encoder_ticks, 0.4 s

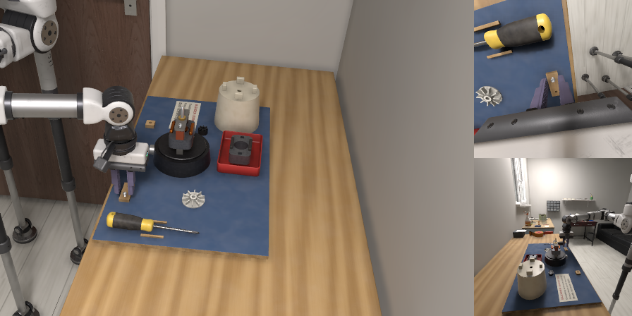R joints 87 92 -94 123 -90 86 -74, 604 -176 44, 0 0 -100, -94 -33 0, 21. Torso joints 602. Base. Camera 1122 -900 827, -26 75 -61, 92 38 8
3040,3100,980,3449,1024,3022,1210,21,602,0,0,2048

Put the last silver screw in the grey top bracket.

3039,3094,967,3448,1011,3014,1213,21,602,0,0,2048
